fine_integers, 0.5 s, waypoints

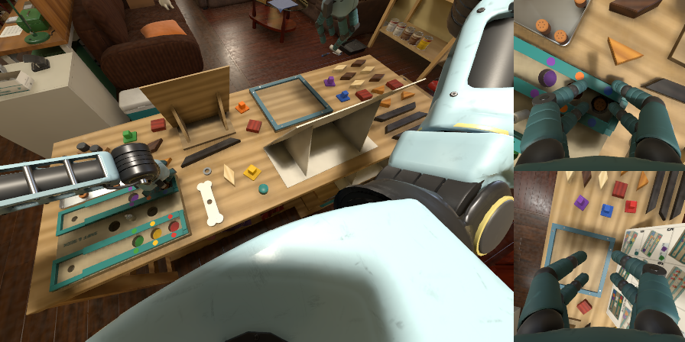R 544 -531 291, 6 -34 -94, -98 -17 0, 32, tips 19 -24 131, 19 24 131, -19 24 131, -19 -24 131. L 475 137 58, 39 16 -91, 38 -92 0, 32, tips 19 24 131, 19 -24 131, -19 -23 131, -19 22 130. Base. Camera 112 -31 557, 42 -23 -88, -47 -88 0
54384,-53105,29133,22148,-18597,3953,3236,1857,-2449,13112,1857,2407,13102,-1857,2410,13103,-1857,-2410,13104,47460,13696,5837,-29295,-5859,-6544,3175,1855,2404,13072,1857,-2390,13098,-1857,-2347,13083,-1857,2183,13014,0,0,0

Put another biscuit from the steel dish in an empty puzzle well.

54359,-53135,29155,22153,-18600,3952,3280,1857,-2497,13089,1857,2441,13110,-1857,2444,13110,-1857,-2444,13111,52732,21628,9827,-29303,-6001,-6381,3188,1856,2426,13076,1857,-2429,13105,-1857,-2451,13108,-1857,2516,13122,-2,17,0
